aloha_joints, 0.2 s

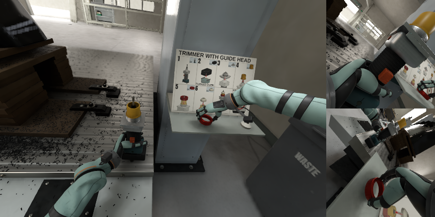R joints 76 107 -66 99 143 -53 -53, 549 -429 136, 27 -15 -95, 49 87 0, 50, tips 13 8 104, 18 71 105, 4 70 105. L joints 46 10 -33 96 40 -25 88, 561 -138 98, 0 -100 0, -100 0 1, 21, tips 11 -11 107, 21 -48 99, 4 -42 99. Torso joints 119. Base. Head -24 20. Camera 242 -40 484, 71 -38 -59, -39 -91 12
[0.799, 0.172, -0.573, 1.671, 0.698, -0.440, 1.537, 0.26, 0.011, -0.011, 0.107, 0.021, -0.048, 0.099, 0.004, -0.042, 0.099, 1.332, 1.867, -1.149, 1.725, 2.495, -0.923, -0.919, 0.62, 0.013, 0.008, 0.104, 0.018, 0.071, 0.105, 0.004, 0.070, 0.105, 0.119, 0.000, 0.000, 0.000, -0.419, 0.349]

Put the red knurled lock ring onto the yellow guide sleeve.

[0.799, 0.175, -0.576, 1.672, 0.697, -0.432, 1.531, 0.07, 0.011, -0.029, 0.106, 0.017, -0.035, 0.094, 0.004, -0.032, 0.092, 1.399, 1.866, -1.086, 1.735, 2.505, -1.049, -0.821, 0.44, 0.015, 0.036, 0.099, 0.017, 0.051, 0.102, 0.004, 0.059, 0.103, 0.119, 0.000, 0.000, 0.000, -0.419, 0.350]
